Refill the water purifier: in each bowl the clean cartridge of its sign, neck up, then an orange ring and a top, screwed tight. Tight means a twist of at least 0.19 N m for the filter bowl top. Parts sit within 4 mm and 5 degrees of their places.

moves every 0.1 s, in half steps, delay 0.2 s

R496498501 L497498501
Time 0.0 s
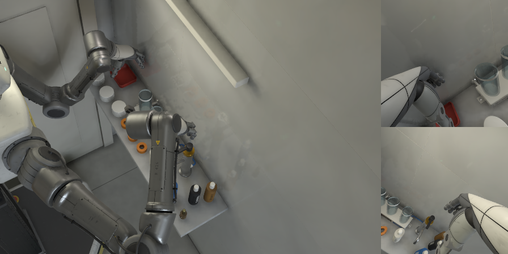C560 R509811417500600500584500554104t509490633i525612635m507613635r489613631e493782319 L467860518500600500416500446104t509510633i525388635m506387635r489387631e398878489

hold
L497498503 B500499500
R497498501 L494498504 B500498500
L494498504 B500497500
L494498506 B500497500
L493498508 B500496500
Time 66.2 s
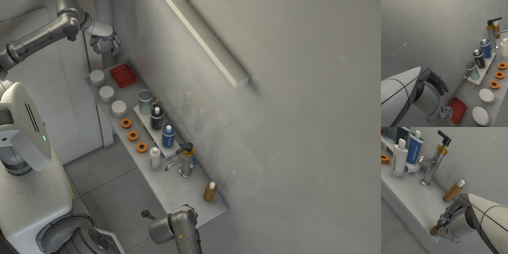C560 R522885373500600500570500572004t516538635i526558636m506559635r489543571e530813273 L447837522500600500401500487036t514476634i525423636m507424635r489457571e352819480

Rt501506499m500496499r500500497
Ri499495499r500500497
R500492500500494500500
R501486504500484500500r500501498
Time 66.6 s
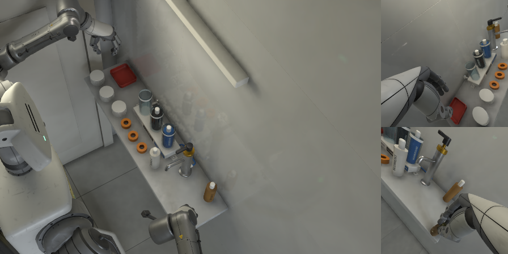C560 R522885373500600500570500572003t517540635i526558636m507560635r489543566e530813273 L447837522500600500401500487036t514476634i525423636m507424635r489457571e352819480

R502482507500474500500
R502484511500466500500
R504490512500462500500
R504494512502462501500
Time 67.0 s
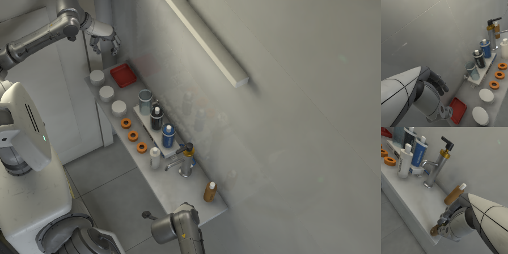C560 R522882375500600500560500580003t517540635i526557636m507560636r489544564e534808274 L447837522500600500401500487036t514476634i525423636m507424635r489457571e352819480

R502496511502462501500
R502496511500460500500
R504496512500460500500
R504498512499460502500
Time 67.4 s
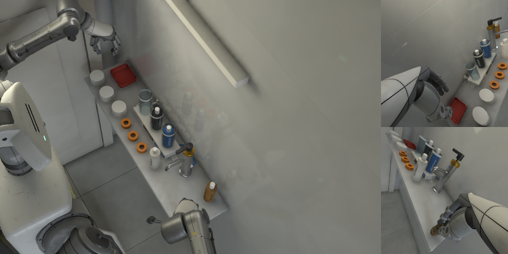C560 R523882378500600500536500593003t517540635i526557636m507560636r489544564e540799276 L447837522500600500401500487036t514476634i525423636m507424635r489457571e352819480

R502500511501460503500
R502500513501460503500e543434559
R501500515502460501500e551414584
R503502516500460500500e555392615
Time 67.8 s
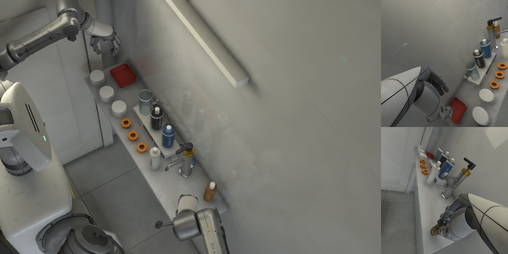C560 R524882381500600500508500600003t517540635i526557636m507560636r489544564e547789284 L447837522500600500401500487036t514476634i525423636m507424635r489457571e352819480

R504508514499464502500e546392635
R504512512499468502500e531402647
R504512506498478499500e516430618
R504508499e505466570
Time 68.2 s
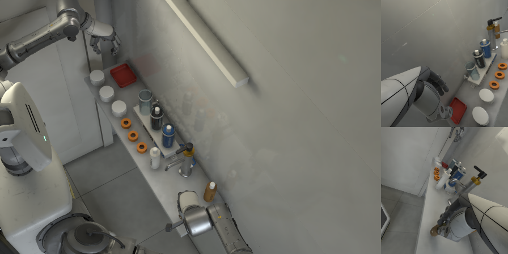C560 R524883384500600501481499598003t517540635i526557636m507560636r489544564e556770308 L447837522500600500401500487036t514476634i525423636m507424635r489457571e352819480

R498506495e501492528
Re500496511
hold
hold
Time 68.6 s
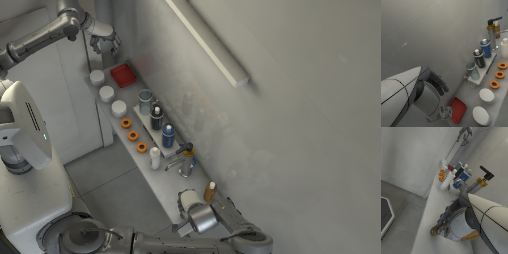C560 R525885385500600500475500597003t517540635i526557636m507560636r489544564e556766315 L447837522500600500401500487036t514476634i525423636m507424635r489457571e352819479

hold
hold
Rt501505499i499498499m500497499r500501500 L508500484
R497498497500502500500t500501500i500499500m500499500r500501500 L517502464
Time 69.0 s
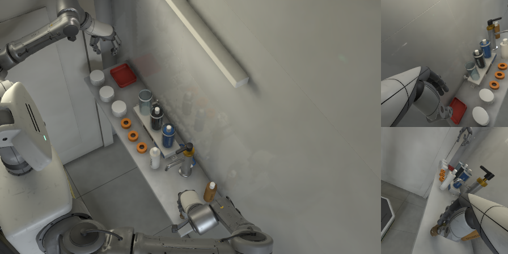C560 R525885385500600500475500597003t517540635i526557636m507560636r489544564e556766315 L447837522500600500401500487036t514476634i525423636m507424635r489457571e352819480

Rt500499500i500501500m500501500r500499500 L531506441500506500500
Rr500499500 L541510425500512500500e523524493
Rt500499500i500501500m500501500 L547514413501518498500e530526493
R498496499i500501500m500501500 L549516407501522498500e534526495
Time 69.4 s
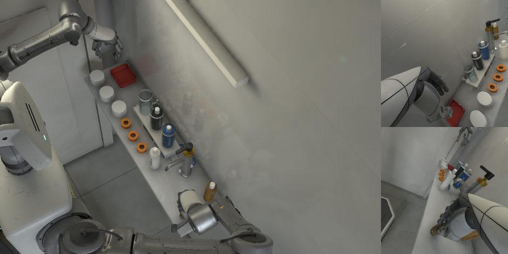C560 R525885385500600499476501597005t516538635i527558636m507561636r489544564e556766314 L451838514500600500401500489036t514476634i525423636m507424635r489457571e354822478

R499480497502504501500t500497500i500504500m500504500e502482501 L551514403500526500500e539522499
R502462494502508501500t499494499i499509499m500507499r500500502e502470484 L553514402500528500500
R507442486500518500500t499492499i499512499m500509499r500499505e498474444 L553514404500530500500
R512430479500528500500t498490500i500512500m500510500r500499505e492484413 L551516403498532499500
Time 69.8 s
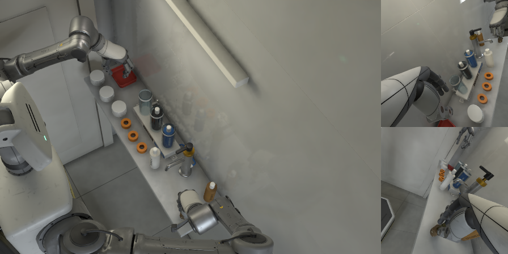C560 R525882385500600500477500597010t516536635i526561636m507564636r489544564e556763312 L462842496500600500400500505036t514476634i525423636m507424635r489457571e361827478

R515426469500536500500t498490500i500511500m500510500r500500504 L551514401498532499500
R518432468500538500500t498490500i500510500m500510500 L551516403498532499500
R520434467500538500500t498490500i500510500m500510500r500500502 L552516406501532498500
R523436466500538500500t498489499i500510500m500511500e477490420 L551518408501532498500
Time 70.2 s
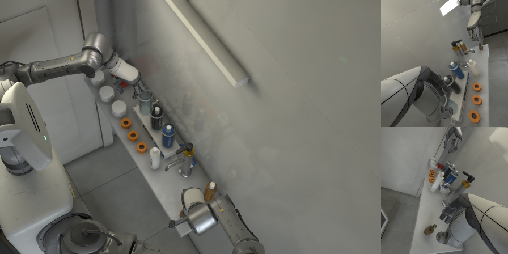C560 R528869380500600500498500600036t514524634i526576635m507577635r489543570e554762292 L473846477500600500404499527036t514476634i525423636m507424635r489457571e372831478

R524438462500536500500t499493500i500507500m500507500e474484428 L551518408498530499500e572526487
R525446460500530500500 L549520407498528499500e574526481
R518470468500518500500 L549522407498524499500e574526477
R511494481500508500500 L548526411500522500500e571524474
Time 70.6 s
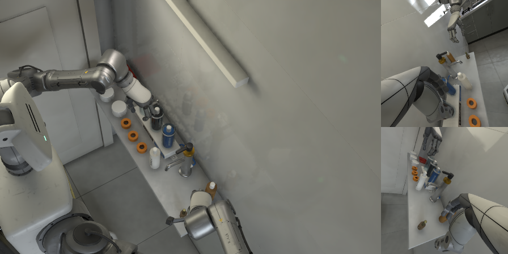C560 R533856373500600500524500597059t512513634i526588635m507588635r489543571e548758277 L484850458500600500412500547036t514476634i525423636m507424635r489457571e386835476

R505506491 L544528422501516498500
L536528434499512497500
L522526455
L511522474
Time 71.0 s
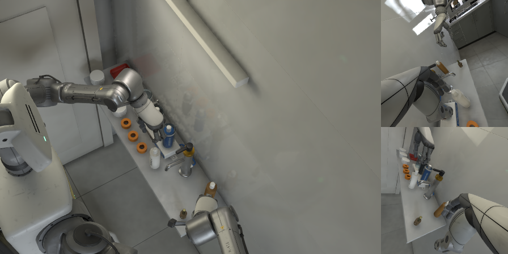C560 R536854369499600500529500596060t512513634i526588635m507589635r489543571e547757274 L494855441500600501419499559036t514476634i525423636m507424635r489457571e398840471

L501512490
hold
L497500501
hold
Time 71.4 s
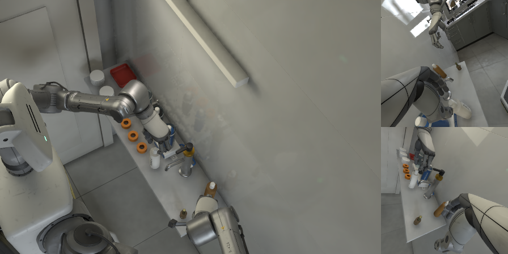C560 R536854369500600500529500596060t512513634i526588635m507589635r489543571e547757274 L497859436500600500420500561036t514476634i525423636m507424635r489457571e399842469

hold
hold
R496498501 L496498501
R495500502
hold
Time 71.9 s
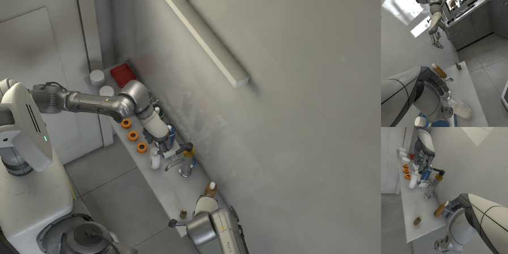C560 R536854370500600500529500596060t512513634i526588635m507589635r489543571e547757274 L497859436500600500420500561036t514476634i525423636m507424635r489457571e399842469

L497498501
R497498501500502500500
hold
L498506499t501496500i500504500m500504500
L497522501t501494500i500505500m500505500
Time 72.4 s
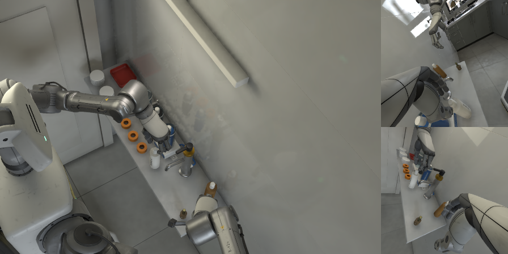C560 R536854370499600500530500595060t512513634i526588635m507589635r489543571e547757275 L497859436500600500420500561036t514476634i525423636m507424635r489457571e399842469

L497532501i500505500m500505500
L497532501t501496500i500505500m500506500
L498522499500500500500t501496500i500505500m500505500
Li500506500m500506500
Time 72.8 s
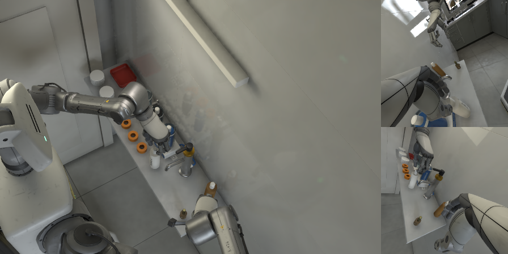C560 R536854370499600500530500595060t512513634i526588635m507589635r489543571e547757275 L497864436500600500420500561025t515470634i525429636m507429636r489457571e397843467

Lt501496500i500506500m500506500
Lt501496500i500506500m500506500
Lt501496500i500506500m500506500
Lt500499499i500502499m500502499
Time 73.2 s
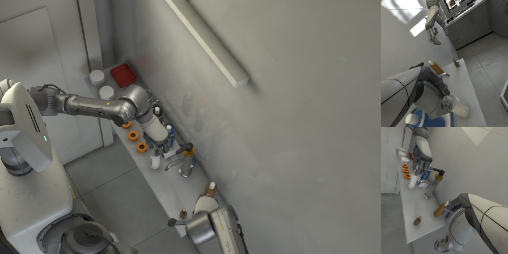C560 R536854370499600500530500595060t512513634i526588635m507589635r489543571e547757275 L497866436500600500420500561014t516466634i525436636m507436636r489457571e397843467

Lt501494498i500502499m500503498r500500499
Lt501492498r500500497
Li499503499r500500497
Lt501494499r500500497
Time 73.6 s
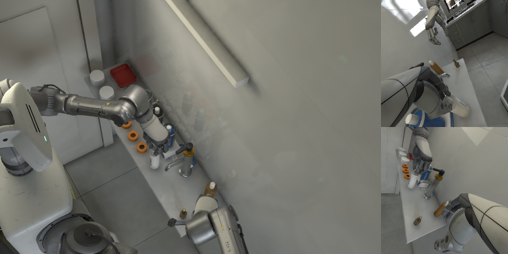C560 R536855370499600500530500595060t512513634i526588635m507589635r489543571e547757275 L497866436500600500420500561012t516466634i526438636m507438636r489456571e397843467

Lr500500497
hold
Lr500499497
L496490501
